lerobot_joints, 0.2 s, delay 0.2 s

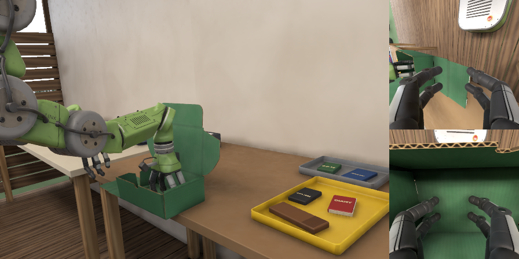R joints -20 -7 58 41 37 -113 -36, 493 -43 18, 1 0 -100, -6 100 0, 56, tips 18 -36 147, 18 36 147, -18 35 147, -18 -36 146. L joints 36 -14 54 55 100 -151 -49, 415 270 62, 4 -65 -76, -5 76 -65, 46, tips 18 31 147, 18 -31 146, -18 -31 146, -18 31 147. Torso joints 748. Base. Camera -13 -784 406, 64 75 -20, 75 -66 -7
{"right_j1.pos": -20.3, "right_j2.pos": -6.5, "right_j3.pos": 58.0, "right_j4.pos": 41.1, "right_j5.pos": 37.1, "right_j6.pos": -112.7, "right_j7.pos": -36.2, "right_grip.pos": 44, "right_thumb_x.pos": 18.5, "right_thumb_y.pos": -36.0, "right_thumb_z.pos": 146.5, "right_index_x.pos": 18.4, "right_index_y.pos": 36.0, "right_index_z.pos": 146.6, "right_middle_x.pos": -18.4, "right_middle_y.pos": 35.1, "right_middle_z.pos": 146.8, "right_ring_x.pos": -18.4, "right_ring_y.pos": -36.2, "right_ring_z.pos": 146.5, "left_j1.pos": 35.6, "left_j2.pos": -13.7, "left_j3.pos": 53.5, "left_j4.pos": 54.8, "left_j5.pos": 99.5, "left_j6.pos": -151.2, "left_j7.pos": -49.4, "left_grip.pos": 36, "left_thumb_x.pos": 18.3, "left_thumb_y.pos": 31.3, "left_thumb_z.pos": 146.8, "left_index_x.pos": 18.4, "left_index_y.pos": -30.7, "left_index_z.pos": 146.4, "left_middle_x.pos": -18.4, "left_middle_y.pos": -31.0, "left_middle_z.pos": 146.5, "left_ring_x.pos": -18.4, "left_ring_y.pos": 30.7, "left_ring_z.pos": 146.6, "t1.pos": 748.0, "forward.pos": 0.0, "left.pos": 0.0, "turn_left.pos": 0.0}

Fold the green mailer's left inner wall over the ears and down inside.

{"right_j1.pos": -20.5, "right_j2.pos": -5.7, "right_j3.pos": 55.9, "right_j4.pos": 40.5, "right_j5.pos": 35.7, "right_j6.pos": -110.7, "right_j7.pos": -36.9, "right_grip.pos": 47, "right_thumb_x.pos": 18.4, "right_thumb_y.pos": -36.7, "right_thumb_z.pos": 146.6, "right_index_x.pos": 18.4, "right_index_y.pos": 38.6, "right_index_z.pos": 147.6, "right_middle_x.pos": -18.4, "right_middle_y.pos": 36.2, "right_middle_z.pos": 146.7, "right_ring_x.pos": -18.4, "right_ring_y.pos": -30.1, "right_ring_z.pos": 146.6, "left_j1.pos": 34.1, "left_j2.pos": -9.7, "left_j3.pos": 40.7, "left_j4.pos": 58.6, "left_j5.pos": 89.3, "left_j6.pos": -139.9, "left_j7.pos": -60.7, "left_grip.pos": 37, "left_thumb_x.pos": 18.3, "left_thumb_y.pos": 31.3, "left_thumb_z.pos": 146.9, "left_index_x.pos": 18.4, "left_index_y.pos": -31.6, "left_index_z.pos": 146.5, "left_middle_x.pos": -18.4, "left_middle_y.pos": -30.9, "left_middle_z.pos": 146.8, "left_ring_x.pos": -18.4, "left_ring_y.pos": 31.7, "left_ring_z.pos": 146.5, "t1.pos": 747.3, "forward.pos": 0.1, "left.pos": 0.0, "turn_left.pos": 0.0}
